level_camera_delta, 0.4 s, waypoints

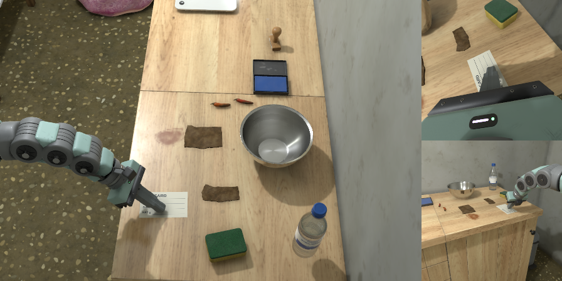R -129 1170 594, 63 77 -15, -23 0 -97, 0. Base. Camera 1187, 0 82 57, 100 -1 0

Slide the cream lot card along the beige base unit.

R501502468499505501500 B500500500
